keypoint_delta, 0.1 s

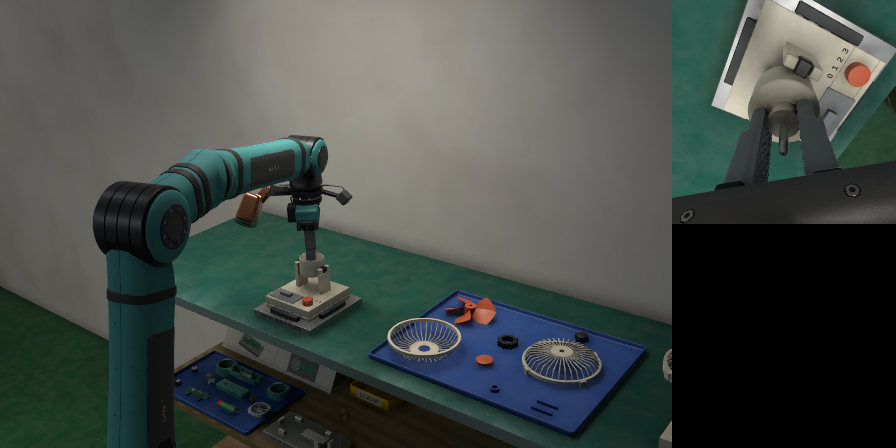R -92 725 1620, 0 100 -1, -2 -1 -100, 22. Camera 863, -2 38 93, 100 5 0

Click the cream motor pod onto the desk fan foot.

R500508500501500478501500521
